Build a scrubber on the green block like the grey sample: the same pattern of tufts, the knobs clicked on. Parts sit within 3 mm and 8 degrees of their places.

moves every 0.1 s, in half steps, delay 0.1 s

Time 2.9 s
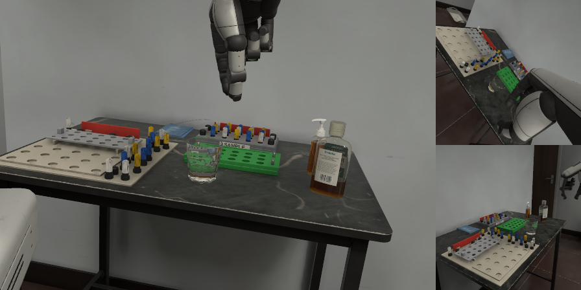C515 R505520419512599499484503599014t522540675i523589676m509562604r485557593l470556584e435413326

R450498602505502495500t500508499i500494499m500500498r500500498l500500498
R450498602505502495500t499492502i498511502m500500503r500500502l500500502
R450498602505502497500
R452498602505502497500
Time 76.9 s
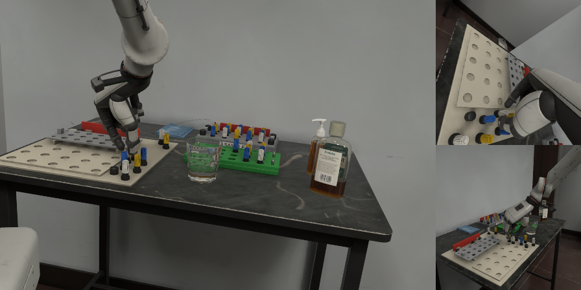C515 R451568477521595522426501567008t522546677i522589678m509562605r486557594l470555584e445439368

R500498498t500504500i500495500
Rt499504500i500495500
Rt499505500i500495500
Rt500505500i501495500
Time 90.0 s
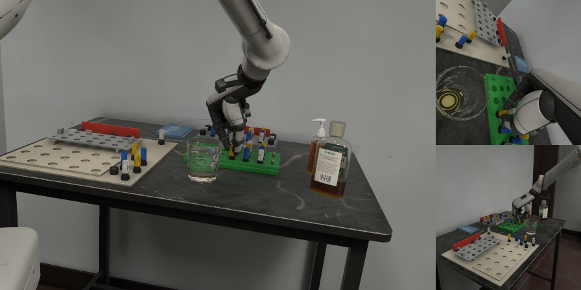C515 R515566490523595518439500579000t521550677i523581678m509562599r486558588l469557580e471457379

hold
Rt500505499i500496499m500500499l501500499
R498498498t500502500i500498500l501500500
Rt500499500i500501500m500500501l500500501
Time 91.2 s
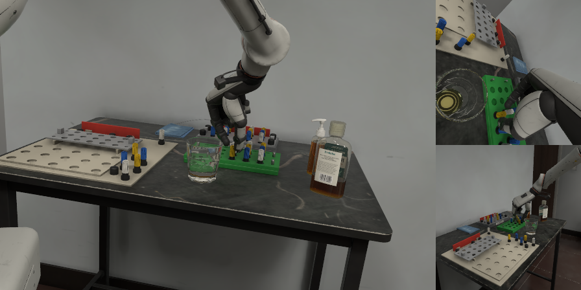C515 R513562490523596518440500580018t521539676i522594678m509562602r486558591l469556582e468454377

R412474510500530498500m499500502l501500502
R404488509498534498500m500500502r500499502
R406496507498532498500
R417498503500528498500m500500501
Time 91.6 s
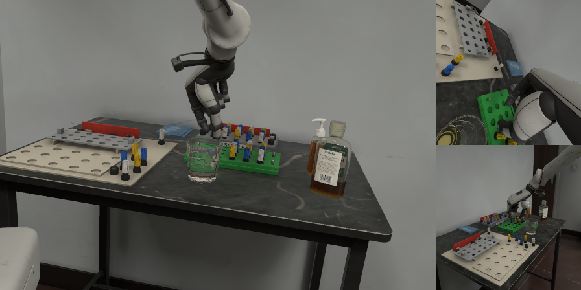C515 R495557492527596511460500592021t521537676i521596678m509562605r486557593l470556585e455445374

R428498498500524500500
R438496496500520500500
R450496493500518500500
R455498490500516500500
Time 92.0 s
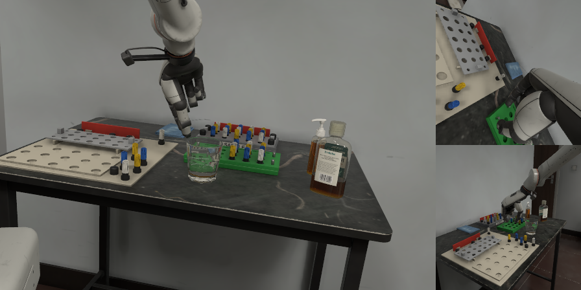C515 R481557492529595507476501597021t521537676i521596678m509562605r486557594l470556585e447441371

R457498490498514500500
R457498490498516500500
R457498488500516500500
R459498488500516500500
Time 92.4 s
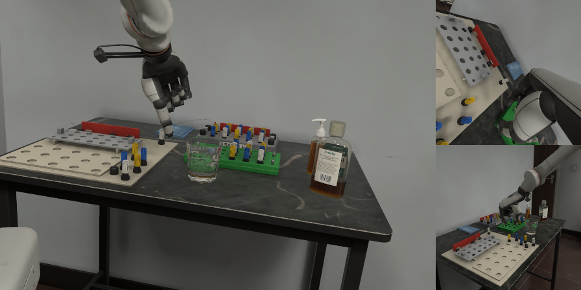C515 R471557490530595503488501599021t521537676i521596678m509562605r486557594l470556585e442439369

R459500486500516500500
R459500486500514498500
R456506484498516498500
R448514485498522500500
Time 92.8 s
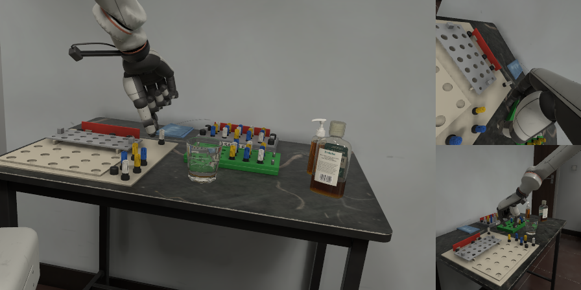C515 R463557487531595500499501600021t521537676i521596678m509562605r486557594l470556585e437438368

R454520486500520500500
R473522490
R489518494500502500500
R498508498
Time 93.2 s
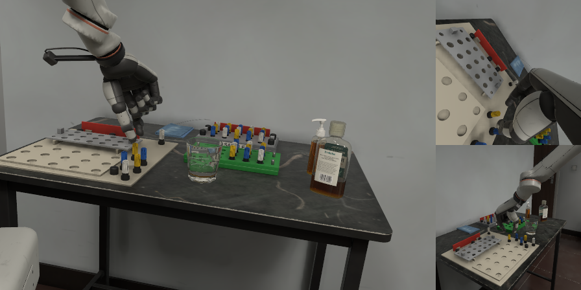C515 R455562485531595496509501600021t521537676i521596678m509562605r486557594l470556585e434439370

hold
hold
R502504498t500504501i500494500
R502512498
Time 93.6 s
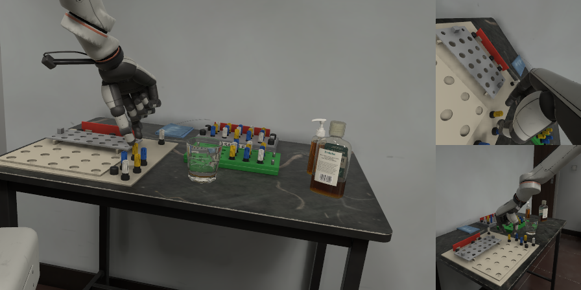C515 R454563485531595496509501600021t521537676i521596678m509562605r486557594l470556585e434439370

R502518498t500504500i500494500
R502518498t500506500i500493500
R500516498t500506500i501494500
R500510498t500505500i501493500
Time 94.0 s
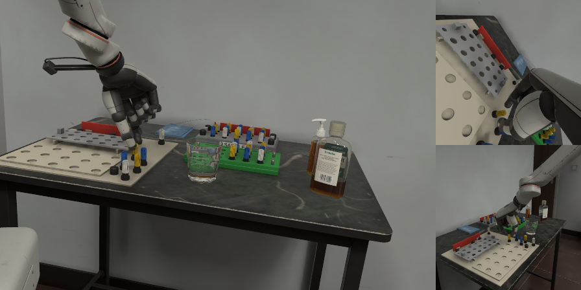C515 R455566485531595496509501600013t521542677i522589679m509562605r486557594l470556585e434440372

Rt500506500i501493500
Rt500506500i501494500
Rt500505500i501493500
Rt500502499i500496499
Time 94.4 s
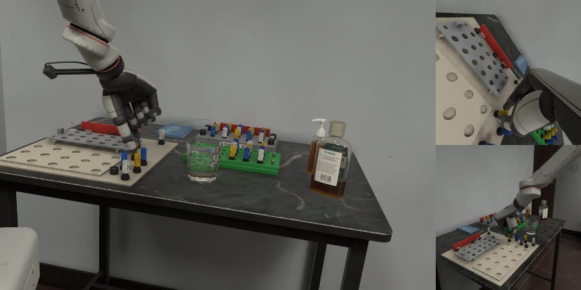C515 R455568485531595496509501600002t522549677i523581679m509562605r486557594l470556585e434441373

Rt500503498i500495498m500500497r500501497l500500498
Rm500500496r500500496l500500496
R500496498m500500495r500500496
R502484498m500500496r500501497l501501497
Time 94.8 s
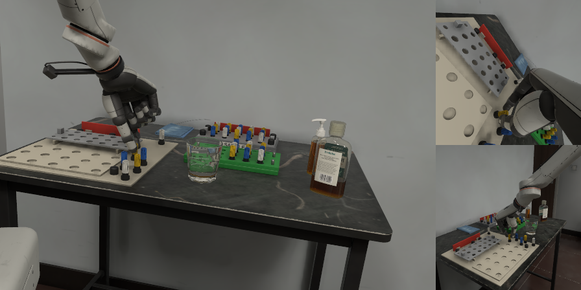C515 R455568485531595496509501600001t521548677i523580679m509562602r486557591l470556582e434441372

R504470501
R515462506498494502500
R529462512495486503500
R538468515495482503500
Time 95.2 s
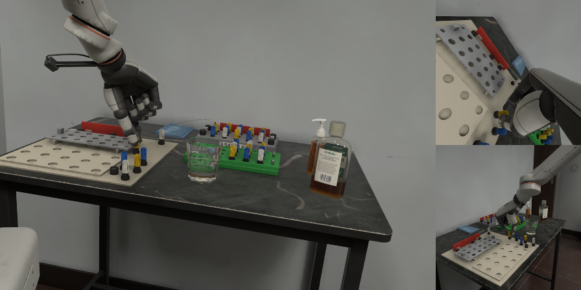C515 R456563486530595496508501600001t521548676i523580679m509562599r486558588l470557580e435439370

R544480516497482504500
R548492519497482504500
R550498519497482504500
R550498519497482504500
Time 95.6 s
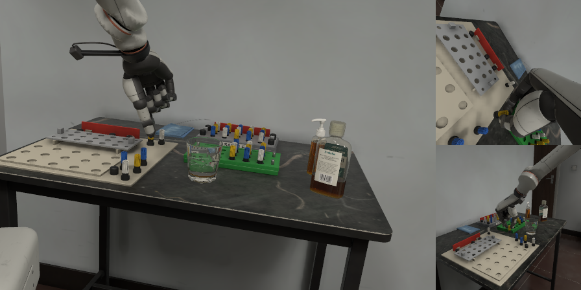C515 R465559489529596497495505600001t521548676i523580679m509562599r486558588l470557580e440440371

R552496519497482504500
R556496520497480504500
R560498522497478504500
R567498527497476506500
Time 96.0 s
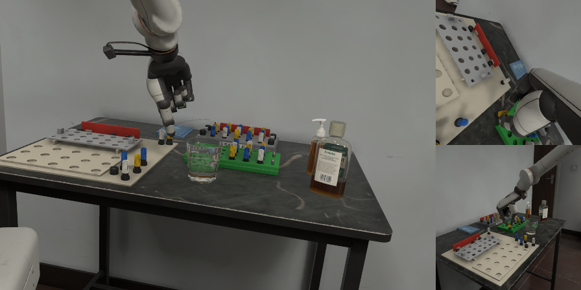C515 R478559495526596498479508597001t521548676i523580679m509562599r486558588l470557580e449446377

R582498533497470506500
R584498534497470506500
R582498533495472505500
R575500530495474505500
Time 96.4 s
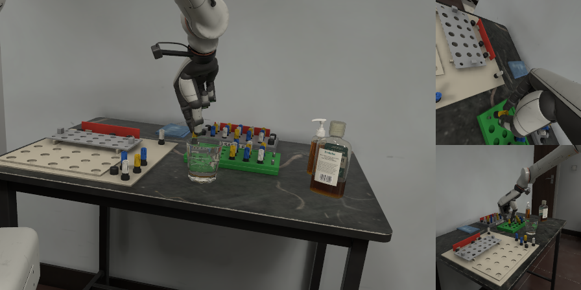C515 R495559502522597499459510590001t521548676i523580679m509562599r486558588l470557580e461459386

R569504526497478504500
R554508520500484502500
R529512512
R514512504
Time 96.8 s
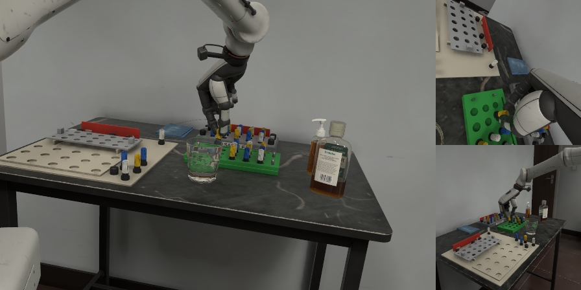C515 R508561507520598500446511583001t521548676i523580679m509562599r486558588l470557580e470475393

hold
hold
hold
hold
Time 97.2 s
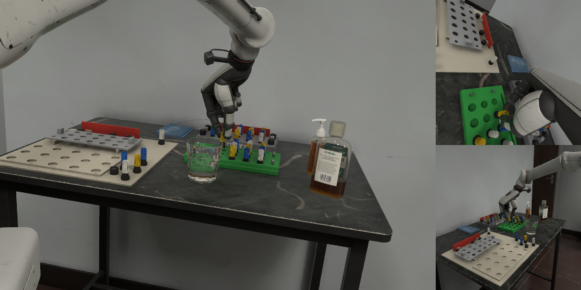C515 R509562508520598500446511583001t521548676i523580679m509562599r486558588l470557580e470476393

hold
hold
hold
R496496499
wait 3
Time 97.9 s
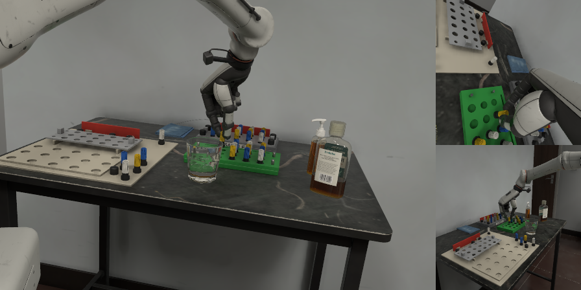C515 R508562508520598500446511583001t521548676i523580679m509562599r486558588l470557580e470475393

R500500498
R502502502
R503504505
R503506506
R501506504
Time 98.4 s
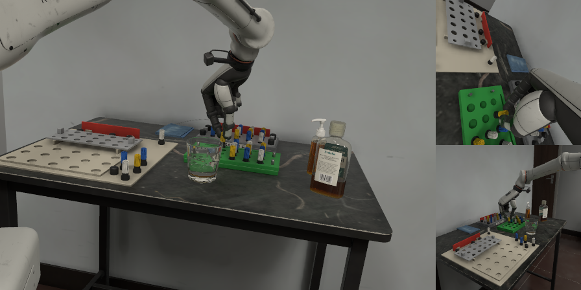C515 R509563509520598500446511583001t521548676i523580679m509562599r486558588l470557580e470477394

R500502502
R498502502
R500506502
R498506500504500499500
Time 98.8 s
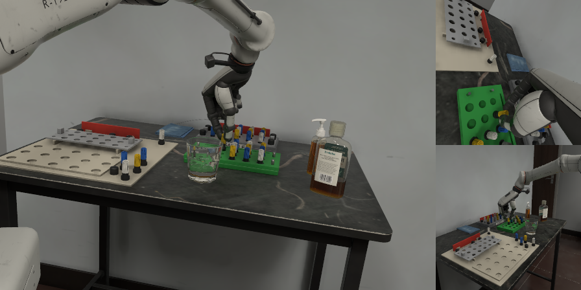C515 R509564510520598500446511583001t521548676i523580679m509562599r486558588l470557580e471480395

R497502494510500497500
R496498487519500495500
R496502483523500493500
R496502483521500493500
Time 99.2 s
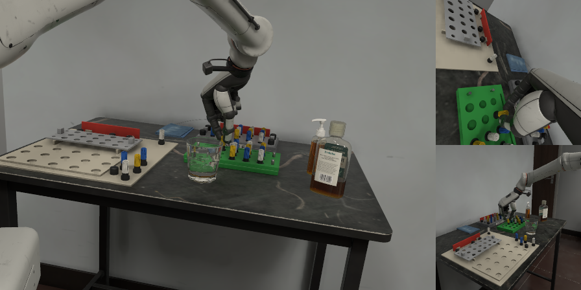C515 R509565509523597509446505584001t521548676i523580679m509562599r486558588l470557580e469469390

hold
R499498494
hold
hold
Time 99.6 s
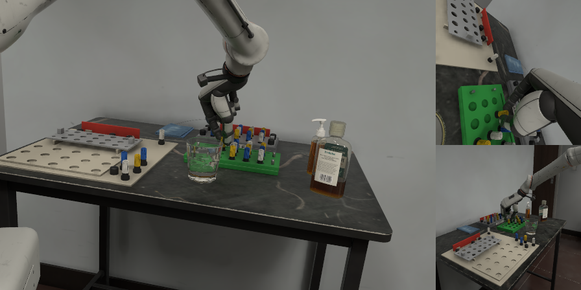C515 R509566508525596516446500584001t521548676i523580679m509562599r486558588l470557580e468466388

R500498498t501502499i501498499m500500499r500500499
Rt500501500i500499500m500500499r500500499
Rt500499500i500501500m500500501r500500501
R498496498t500498500i500501500m500500501r500500501
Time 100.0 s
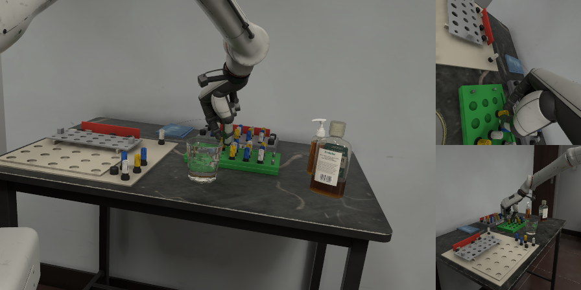C515 R509566508525596516446500584002t522548676i523580678m509562599r486558588l470557580e468466388

R498494498t500498500i500502500
R496490497t500497500i499503500
R489480494t500494500i499509500m500500501r500500501l500500501
R475470489t500489500i499514500m500500503r500500503l500500502
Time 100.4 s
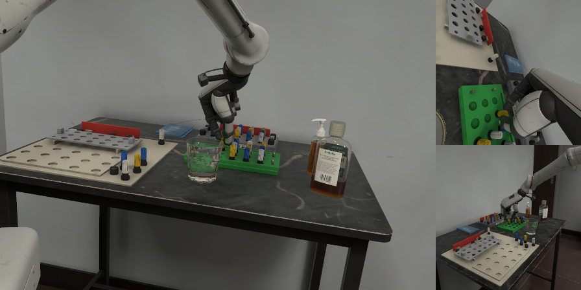C515 R509565508525596516446500584006t521545677i522582678m509562600r486558589l470557580e468465388

R448472479t500491500m500500503l500500502
R423486469500498500500t500496500m500500503r500500503l500500502
R406494461500496498500m500500502r500500502l500499502
R405496455498496498500t500501500m500499502
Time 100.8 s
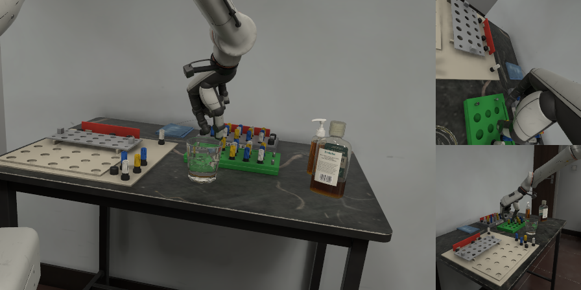C515 R496561503525595517445500584022t521536677i522595679m509562604r486558592l470557582e460454382

R405496445498496500500r500500501l500499501
R410498437498496502500l501500501
R417498428498494500500l501500501
R425498425
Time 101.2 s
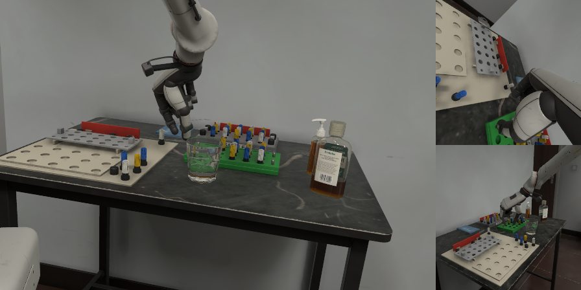C515 R476561491525595517443500582021t521537677i522596679m509562605r486557593l470556584e450443372

R435500430498496502500
R448504440498496502500
R463508459
R481510477
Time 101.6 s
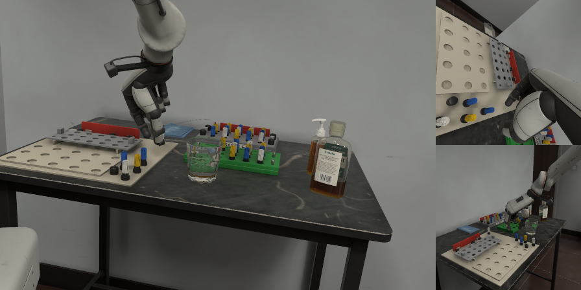C515 R464561479525595518441500580021t521537677i522596679m509562605r486558593l470556584e446437364

R491508491
hold
hold
R500498498
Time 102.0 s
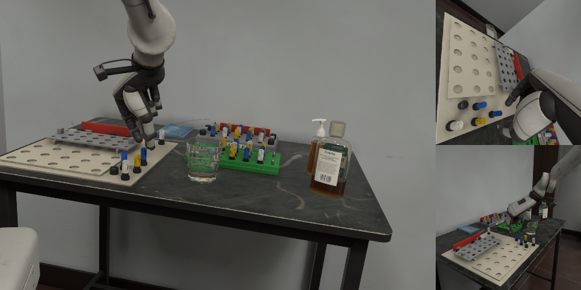C515 R462563476525595518440501580021t521537677i522596679m509562605r486558593l470556584e445436363

hold
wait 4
R500506498t500505500i500493499
R500514500
R498520500t500505500i500494500
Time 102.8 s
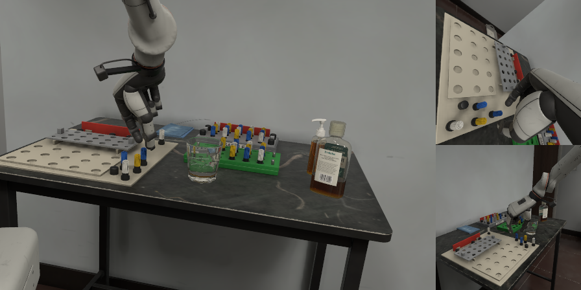C515 R462564476525595517440501580017t521539677i522592678m509562605r486558593l470556584e445437364

R498520498t500504500i500496500
R500516498t500504500i500496500
R500510498t500504500i500495500
R500506498t500504500i500495500
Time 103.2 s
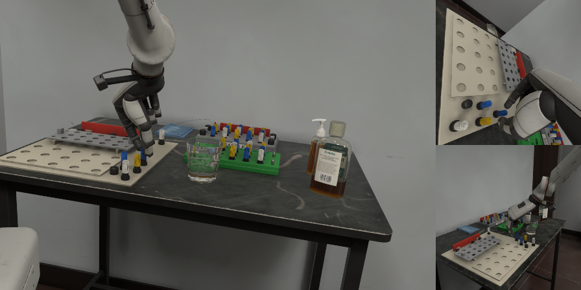C515 R462568476525595517440501580009t521544677i522587678m509562605r486558594l470556584e446438366

Rt500504500i501495500
Rt500504500i501495500
Rt500504500i501495500
Rt500501499i500498499
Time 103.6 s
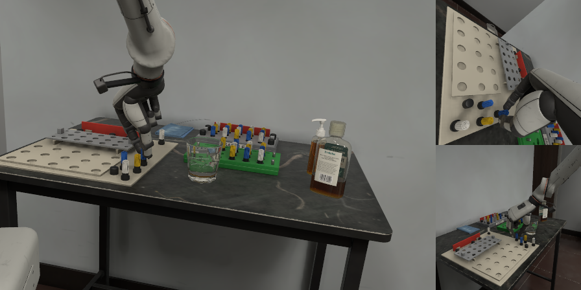C515 R462568476525595517440501580002t522548677i523581679m509562605r486558594l470556584e446438366

Rt500503499i500497499m500500498r499500498l500500498
R500496498m500500496r499500496l500500497
R502482500t500505499i500496499m500500496r500500496l500500496
R505464505m500500496r500501496l500501497
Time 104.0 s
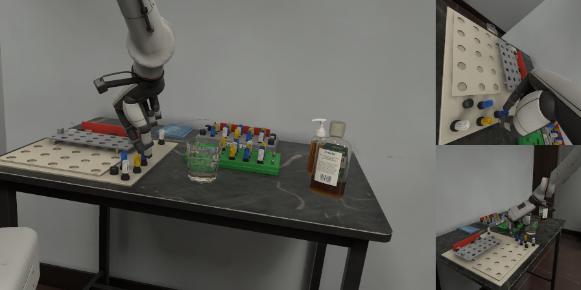C515 R462568476525595517440501580001t521548677i523581678m509562602r486557591l470556582e446438366

R521454521498500502500
R543456538494500503500
R565472553490498503500
R580488563490498503500
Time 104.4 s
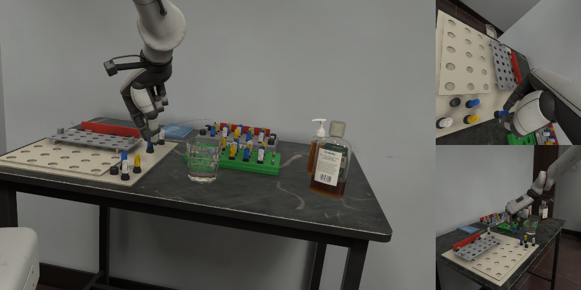C515 R468559482523596514440503580001t521549676i523580678m509562599r486558588l469557580e449441369

R587498560492500503500
R592498553492500503500
R597498542492500503500
R599498532494500501500
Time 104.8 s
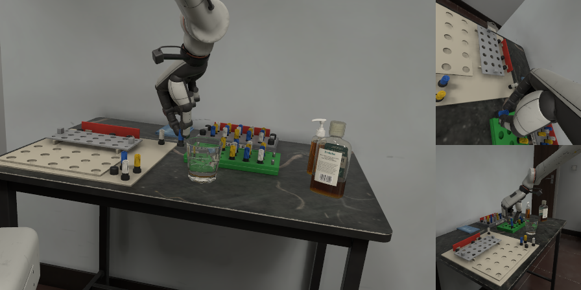C515 R487559494521598506439508579001t521549676i523580678m509562599r486558588l469557580e460454382

R588500522496500501500
R574504516496498501500
R547510510
R524512505
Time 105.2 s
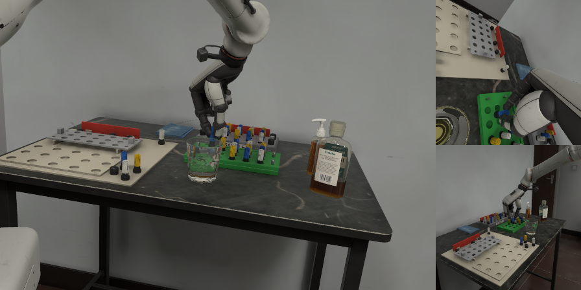C515 R505561499519598501438511578001t521549676i523580678m509562599r486558588l469557580e469467388

R508506501
hold
hold
R498498500
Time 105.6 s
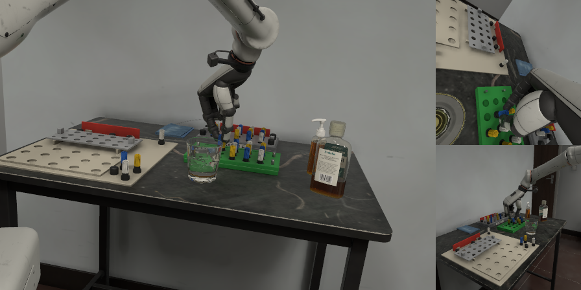C515 R507562499519598502439511578001t521549676i523580678m509562599r486558588l469557580e470468389

hold
hold
R500500500
R499502504
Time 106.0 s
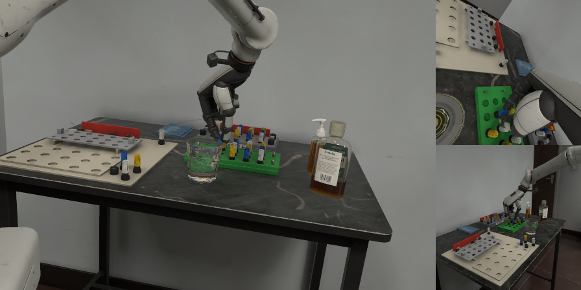C515 R507562499519598502439511578001t521549676i523580678m509562599r486558588l469557580e470468389

R501504506
R501504508
R501504506
R499504504
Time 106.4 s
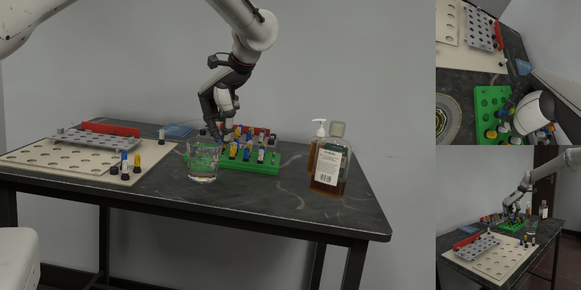C515 R508564501519598502439511578001t521549676i523580678m509562599r486558588l469557580e470471390

R500502502
R500504502
R498504498506500499500
R497504492513500496500
